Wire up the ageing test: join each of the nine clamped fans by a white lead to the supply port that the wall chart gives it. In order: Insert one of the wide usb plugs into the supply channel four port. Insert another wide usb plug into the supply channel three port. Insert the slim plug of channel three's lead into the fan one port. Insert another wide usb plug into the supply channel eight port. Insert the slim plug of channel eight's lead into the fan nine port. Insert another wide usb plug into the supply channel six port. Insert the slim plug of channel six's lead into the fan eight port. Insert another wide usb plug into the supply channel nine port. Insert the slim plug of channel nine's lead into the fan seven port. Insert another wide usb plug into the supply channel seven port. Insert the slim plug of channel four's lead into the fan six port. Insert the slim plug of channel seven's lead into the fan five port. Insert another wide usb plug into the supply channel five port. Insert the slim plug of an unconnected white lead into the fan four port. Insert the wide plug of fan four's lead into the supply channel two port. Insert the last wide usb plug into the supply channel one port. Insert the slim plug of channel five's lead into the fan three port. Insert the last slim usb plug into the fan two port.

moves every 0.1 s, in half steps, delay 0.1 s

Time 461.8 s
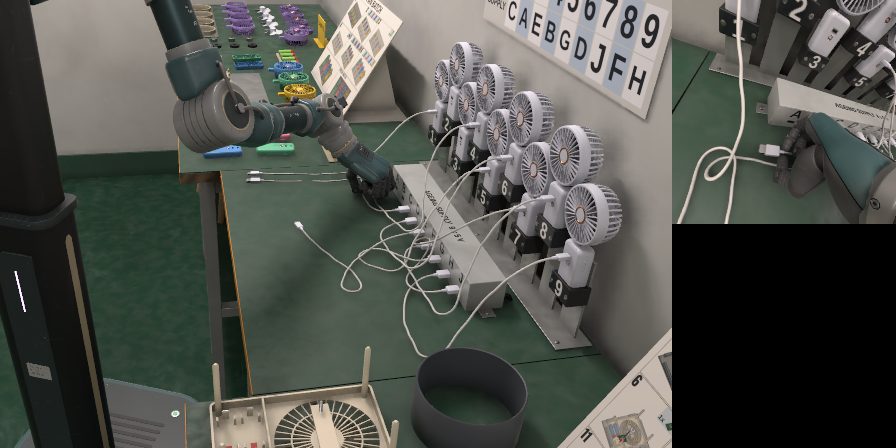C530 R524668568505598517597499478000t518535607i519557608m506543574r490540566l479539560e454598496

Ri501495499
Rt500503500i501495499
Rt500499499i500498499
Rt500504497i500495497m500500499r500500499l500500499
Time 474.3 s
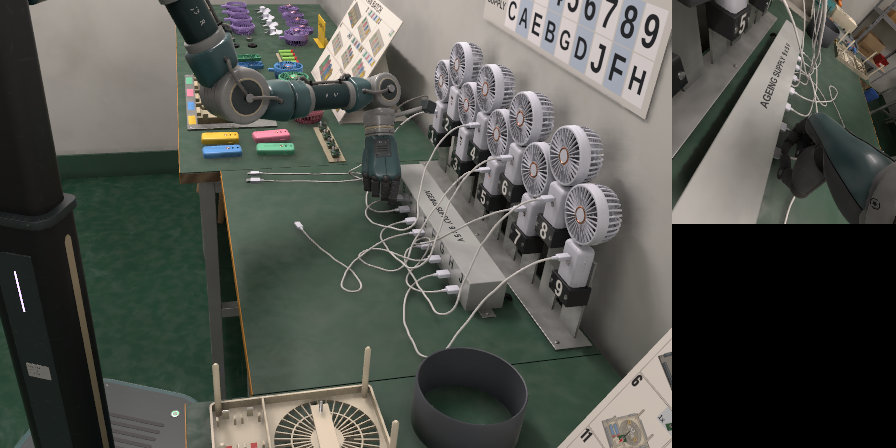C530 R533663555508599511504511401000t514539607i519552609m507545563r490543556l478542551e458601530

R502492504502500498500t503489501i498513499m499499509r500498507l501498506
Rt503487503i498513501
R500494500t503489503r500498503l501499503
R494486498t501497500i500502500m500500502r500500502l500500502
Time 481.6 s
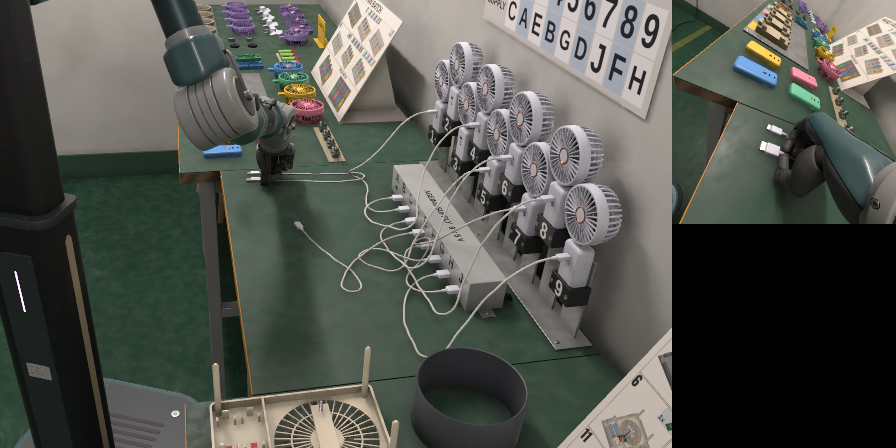C530 R467668579493600501504500600000t517538606i519555607m506543574r490540566l479539560e458589480

Rt501503498i501496498
R498502498m500500499r500500499l500500499
R498496498t501504498m500500498r500500498l500500498
R498486500m500500498
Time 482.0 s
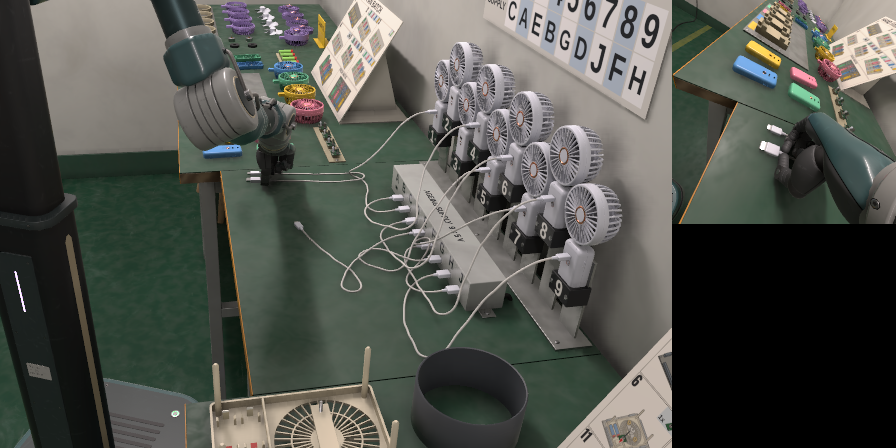C530 R467668579493600501504500600000t518538606i519553607m506543574r490540566l479539559e458589480

R498478502m500500498
R498476500t500503498r500501499
R498476500l501500499
R498476500m500500499r500500498
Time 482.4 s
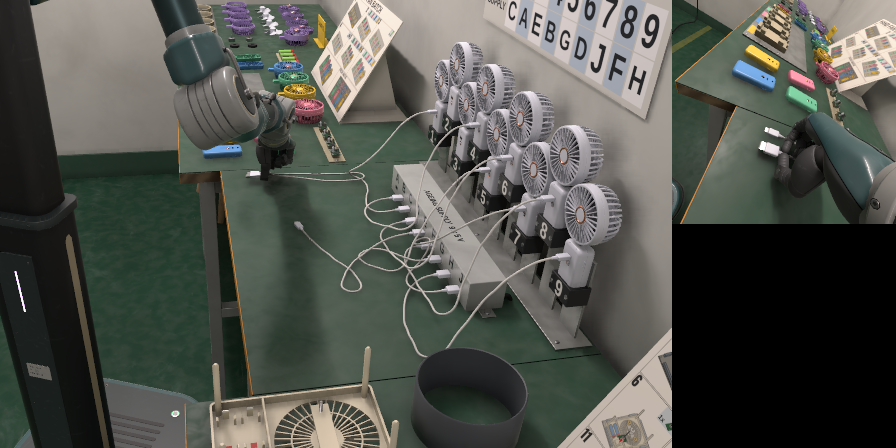C530 R467664579493600500504500600000t518539606i519553607m506544571r490540564l478539558e459588479

R498484500
Rm500500499r500500499l500500499
hold
hold
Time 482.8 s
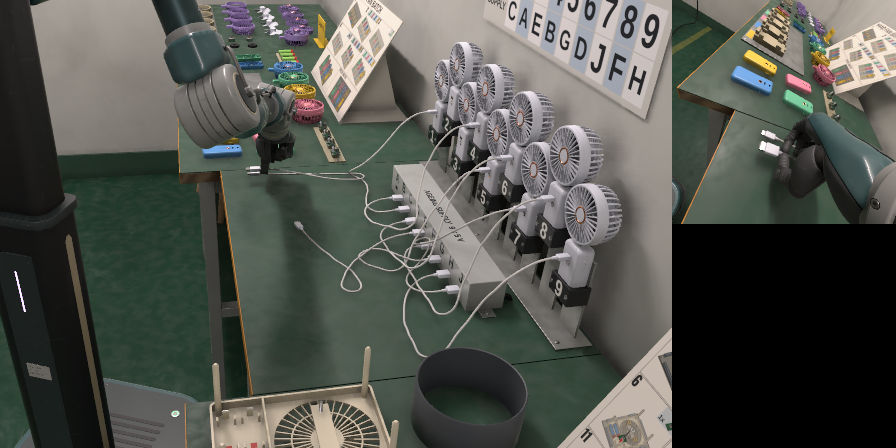C530 R467661579493600500504500600000t518538606i519553607m506544570r490541562l479539556e459587478

hold
hold
R498500502
R498500504
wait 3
R504500498490514499500
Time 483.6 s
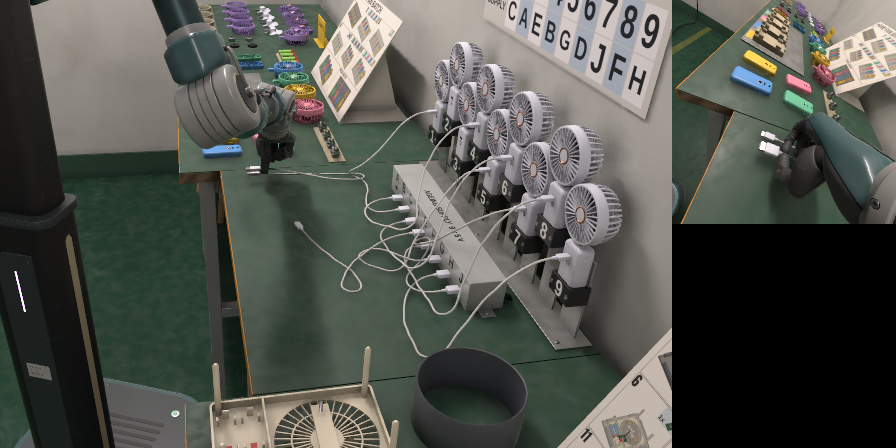C530 R467661579493600500504500600000t518538606i519553607m506544570r490541562l479539556e459587478

R512500499478528502500
R522498500465546505500
R532500499457560508500
R541500495463570511500
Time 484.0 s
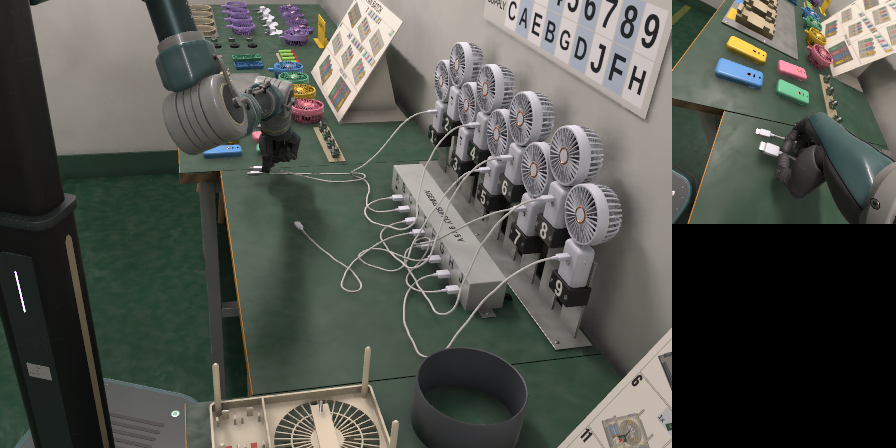C530 R470661579489599488523515596000t518538606i519553607m506544570r490541562l479539556e453593482

R547498490473576512500
R547498486481578508500
R548498484490578505500
R548498484494578503500m500500501r500500501l500500501
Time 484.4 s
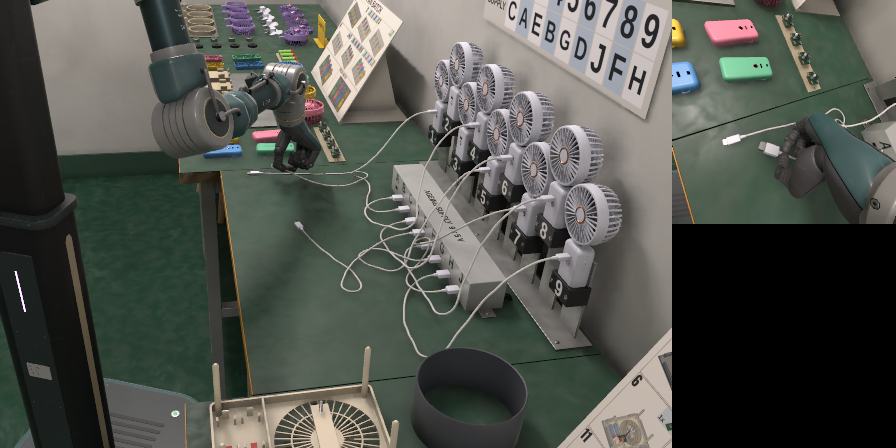C530 R479661577470593478566537566000t518538606i519553607m506544570r490541562l479539556e446600493

R548498482496576502500
R546498482498576500500e492508519
R546498482500576498500e501504514
R546498482500576496500e507502513
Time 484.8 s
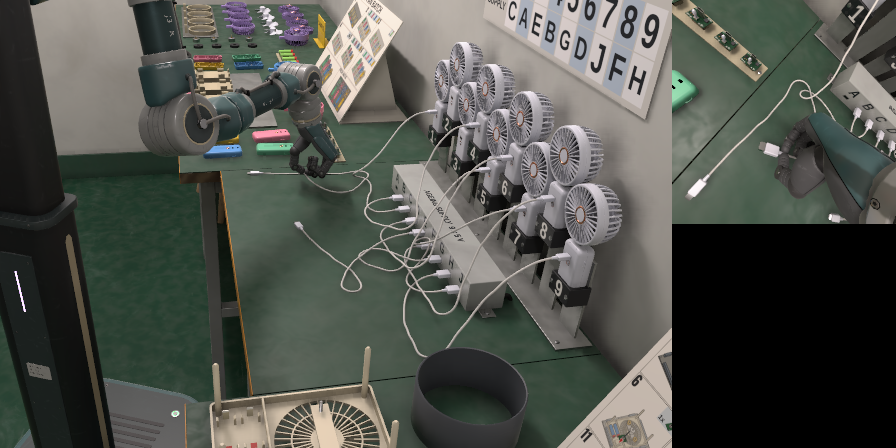C530 R488661574460592496590540519000t518538606i519553607m506544571r490541563l478539557e440604499

R542498483500574496500e502504520
R542496483499574492500m500500499r500500499l501500499e510502519
R539496485497574490500e506506529
R539496485493572487500e509506533
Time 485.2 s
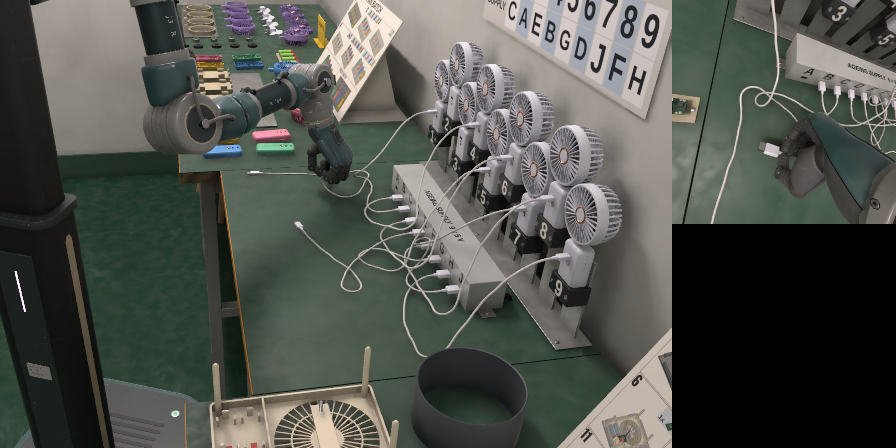C530 R499660571467593518587537468000t518538606i519553607m506544571r490541563l479539557e441604503

R537496487491570485500e515504537
R537496489484566481500e516504550
R537498491478564480500e514504567
R537498495474560480500e519500584
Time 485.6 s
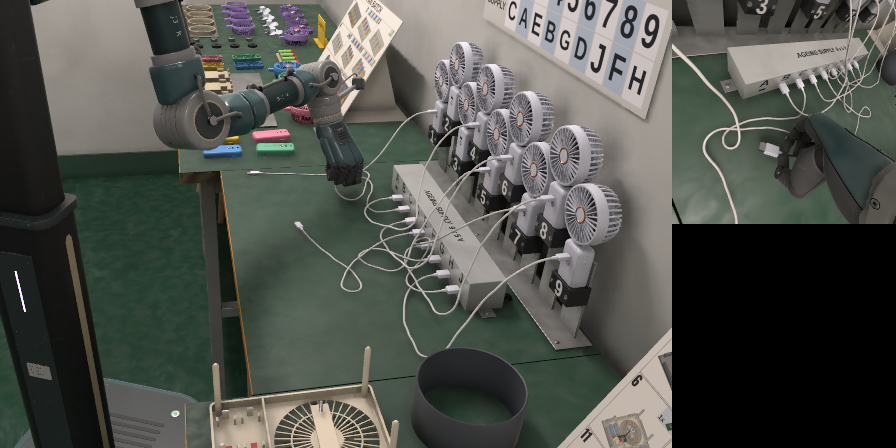C530 R508660568489597523562525426000t518538606i519553607m506544570r490540562l479539556e443605511

R537500495471558484500e524494594
R541508493473558490500
R545516492478556494500
R539516491488542497500
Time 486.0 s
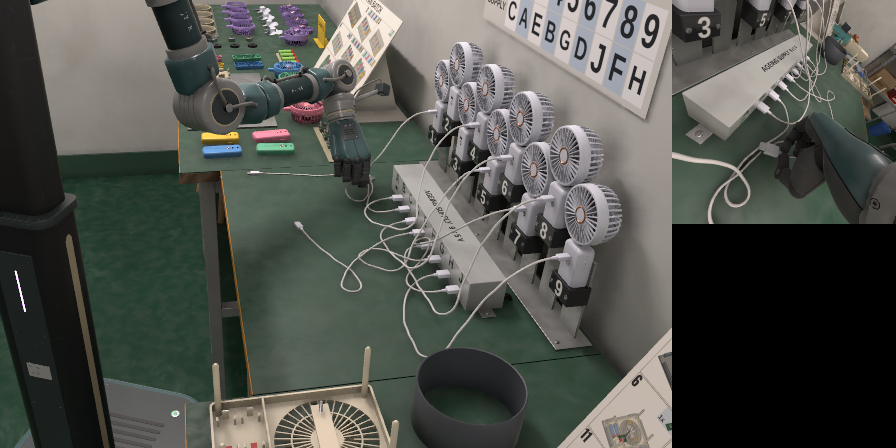C530 R516660566505600507530505405000t518538606i519553607m506544570r490540562l479539556e448604530

R527514492496526498500
R511508493498512500500
R500502496500504500500
hold
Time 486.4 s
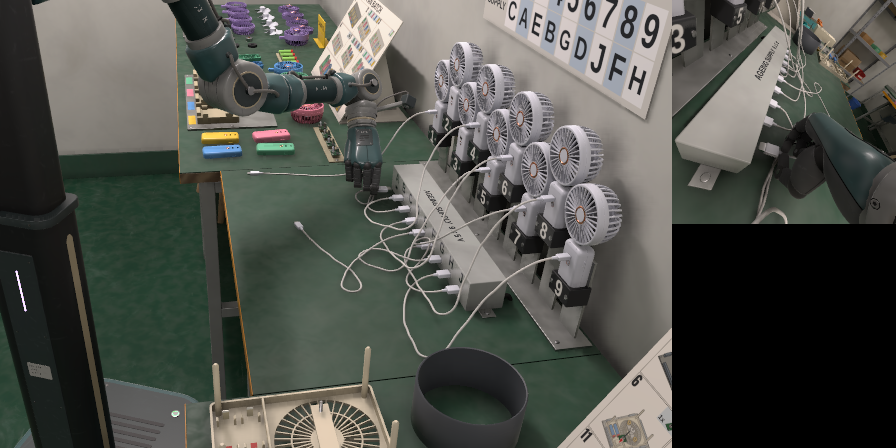C530 R524664565508600497503496400000t518538606i519553607m506544570r490540562l479539556e456600540

hold
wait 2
R498498498
R498496496
hold
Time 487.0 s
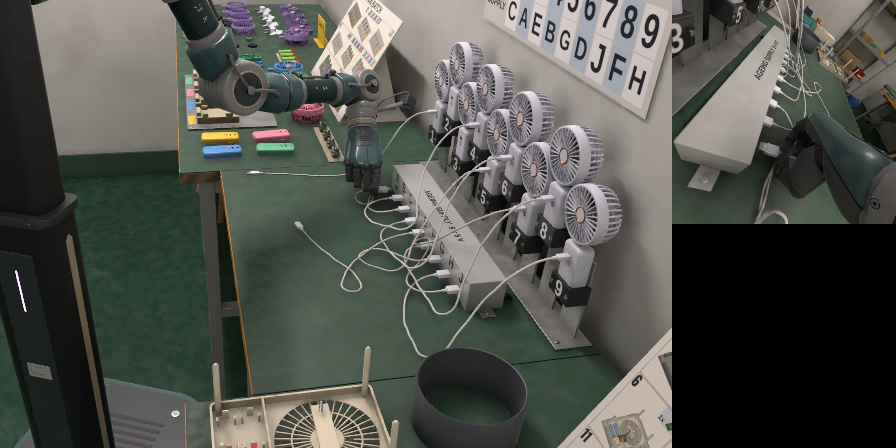C530 R524664564508600497503497400000t518538606i519553607m506544570r490540562l479539556e456600540

hold
hold
R502500502498502498500
R505500506498502496500
R507498507
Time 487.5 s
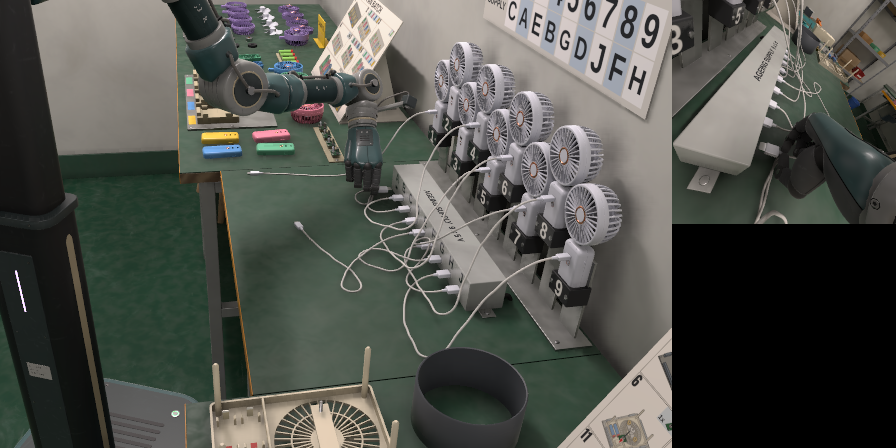C530 R525664564508600496502496400000t518538606i519553607m506544570r490540562l479539556e456600540

R506498502
R504498500
R502498500
R502498500
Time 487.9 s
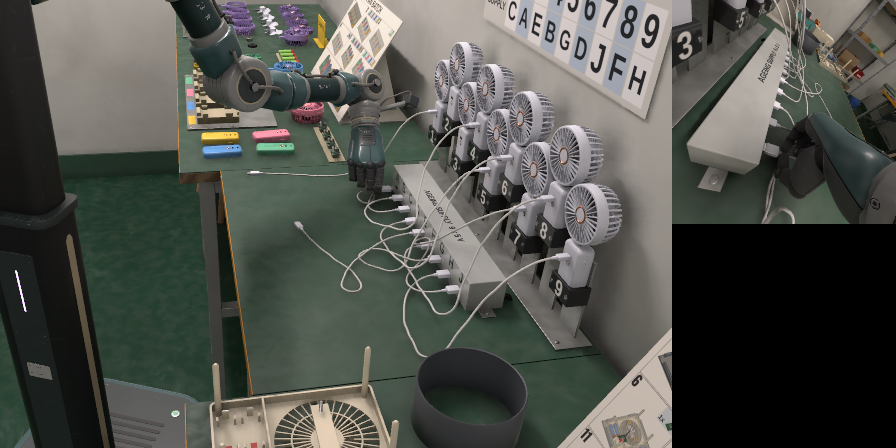C530 R526664565509599496502496400000t518538606i519553607m506544570r490540562l479539556e457599542

R502498500
R502498500
R502498500
R504498500
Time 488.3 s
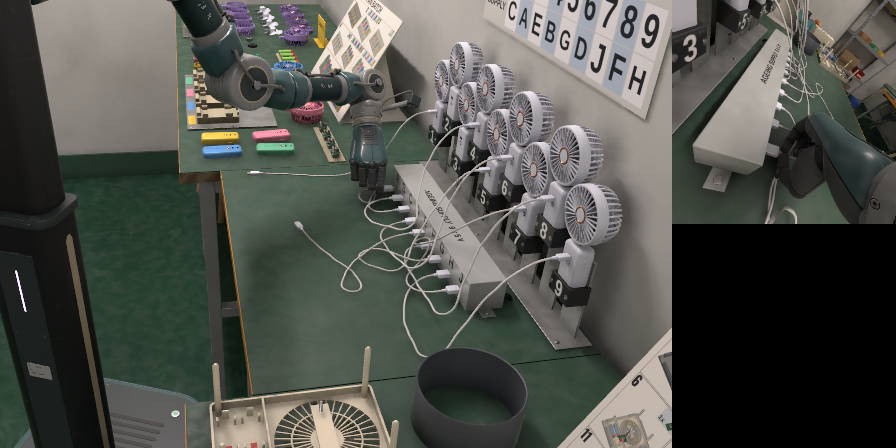C530 R527664566509599496502496400000t518538606i519553607m506544570r490540562l479539556e458598542

R506496501t501504498i501496498m500500499
Rt501505498r500501499l500501499
Ri500495498
Rt501506497i500494497
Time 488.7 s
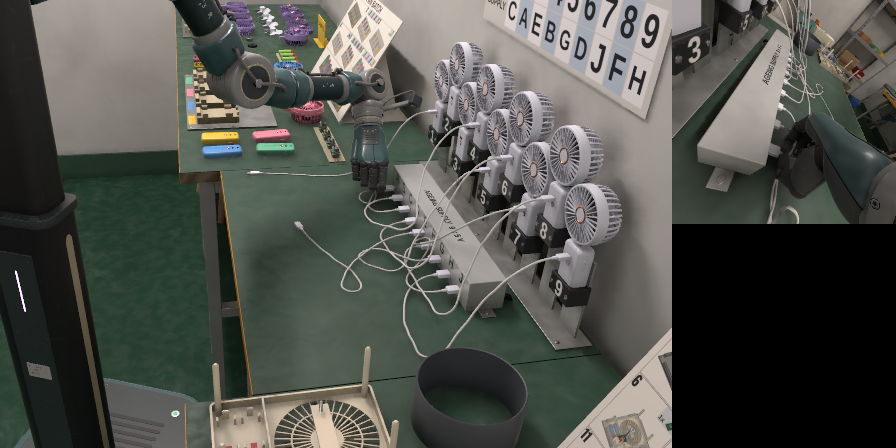C530 R528664566509600496502496400000t517539606i520553607m506544569r490541562l479540556e459598543

Rt502507497
Rt502508496i501493496
R506496501
R512494503t502509495i502491495
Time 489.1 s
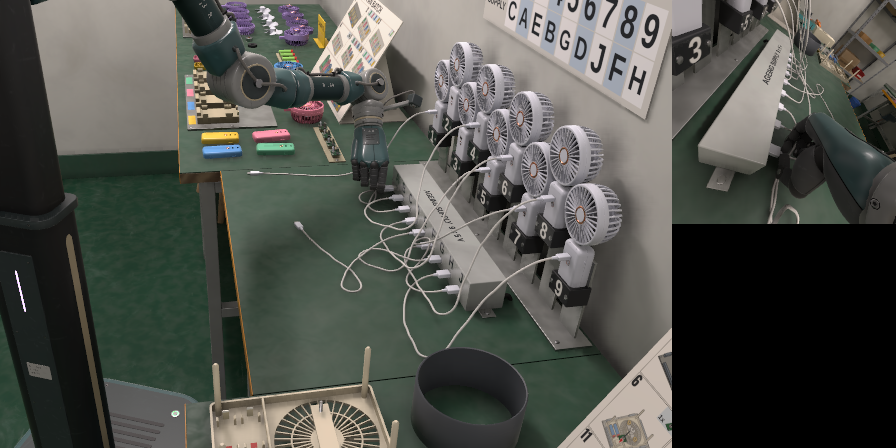C530 R528664566509599496502496400000t516539606i519553608m506543569r490541561l479540555e459598543

R516492503
R518492504t503510495i502490494m500500499
R518492504
R520494504t504511494i502489493r500500499
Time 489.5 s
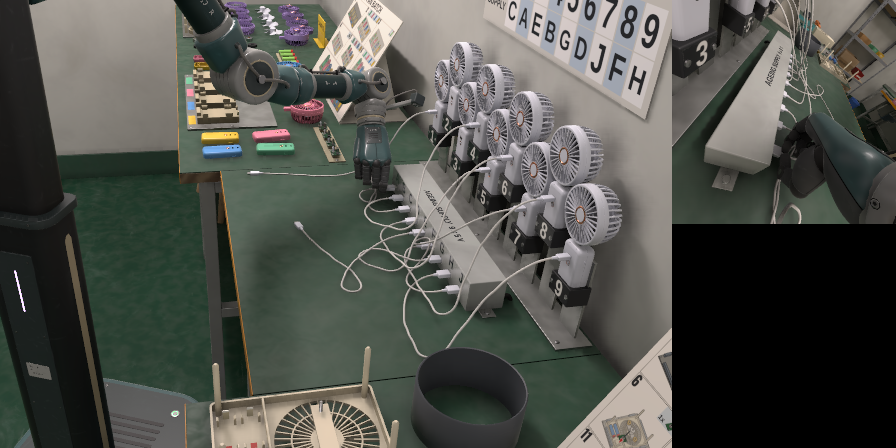C530 R529663567509600496502496400000t515540606i519553608m506543569r490541561l479540555e461597545

R522496504t504512493i502488492l500500499
R518498504
R520494506t505513492i503486491
R520494506
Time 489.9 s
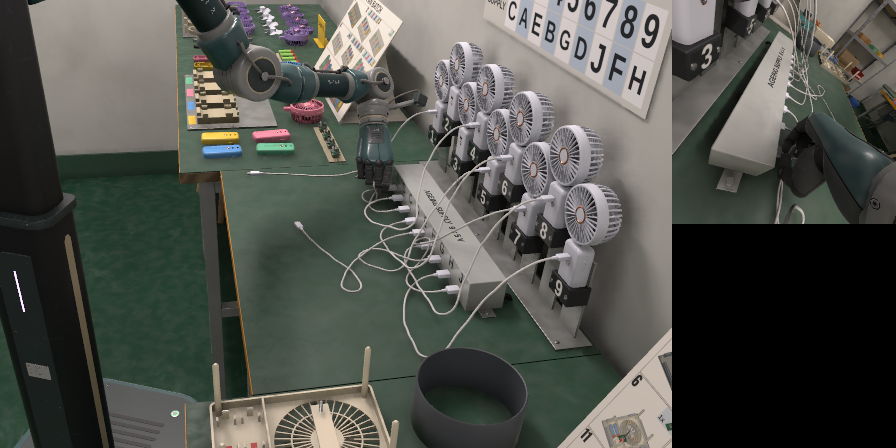C530 R531663567509600496502496400000t514541606i519554608m506543568r490541560l479540555e462595546

R522494506
R524494506t505514491i503484490m500501499r499500499
hold
Rt506515490i504483488m500500499l500500499
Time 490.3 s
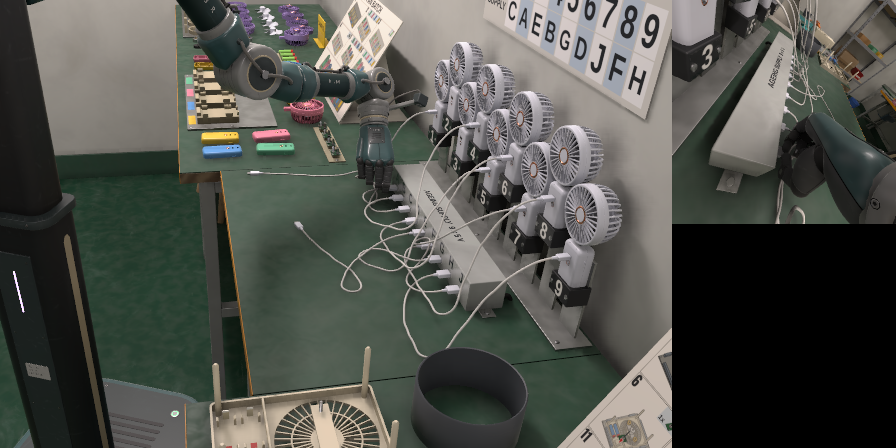C530 R531663567508600496501495400000t514541606i519554609m506544568r490541560l478540554e463595546

hold
Rt506516489i504481487m500500499r500501499
R502502500500500500500
R500498502500500498500t505510493i503488491m500500501r500500501l501500501
R500494502t503498499i500501497m500501503r500500502
Rt503489501i499510499m500499507r500497504l501498504
